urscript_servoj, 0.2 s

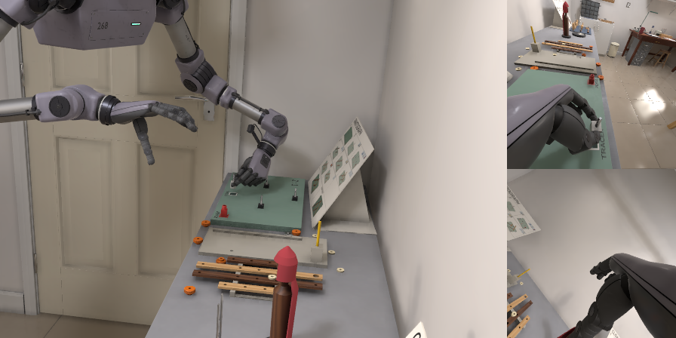R joints -35 30 140 -161 20 168, 351 -149 346, 70 8 -71, 60 48 64, 96, tips 15 -12 123, 26 105 124, 5 106 125, -16 106 122, -40 102 103. L joints -9 38 74 82 -90 -54, 206 408 63, -62 -27 -73, -58 79 20, 4, tips 14 -34 123, 22 -60 125, 5 -45 63, -12 -43 56, -28 -40 51. Torso joints 579. Base. Camera 1062 -1124 690, -44 84 -31, 88 48 6
servoj([-0.6185, 0.5190, 2.4503, -2.8151, 0.3568, 2.9374]) # right
rq_move(0) # right
set_thumb([0.015, -0.012, 0.123]) # right
set_index([0.026, 0.105, 0.124]) # right
set_middle([0.005, 0.106, 0.125]) # right
set_ring([-0.016, 0.106, 0.122]) # right
set_little([-0.040, 0.102, 0.103]) # right
servoj([-0.1562, 0.6670, 1.2889, 1.4252, -1.5697, -0.9509]) # left
rq_move(245) # left
set_thumb([0.014, -0.034, 0.123]) # left
set_index([0.022, -0.060, 0.125]) # left
set_middle([0.005, -0.045, 0.063]) # left
set_ring([-0.012, -0.043, 0.056]) # left
set_little([-0.028, -0.040, 0.051]) # left
set_torso([0.579])
set_base([0.000, 0.000, 0.0000])

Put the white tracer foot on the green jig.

servoj([-0.6191, 0.5199, 2.4504, -2.8154, 0.3561, 2.9383]) # right
servoj([-0.1505, 0.6616, 1.2800, 1.4139, -1.5709, -0.9532]) # left
rq_move(255) # left
set_thumb([0.019, -0.052, 0.117]) # left
set_index([0.021, -0.041, 0.117]) # left
set_middle([0.005, -0.044, 0.063]) # left
set_little([-0.027, -0.039, 0.051]) # left
set_base([0.000, 0.000, 0.0002])
